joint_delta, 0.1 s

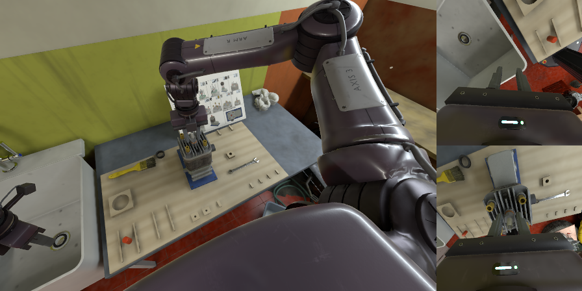R joints 111 30 -113 95 -76 17 165, 509 -136 1046, 0 0 -100, -21 -98 0, 30. L joints 113 69 -126 108 -77 3 -94, 418 365 971, -4 3 -100, -67 -75 0, 30. Torso joints 796. Base. Head -28 52. Camera 123 -34 1500, 54 -29 -79, -47 -88 0

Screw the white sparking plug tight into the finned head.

R518493473504521515278500 L499500500500501499500500 T501 B500500500
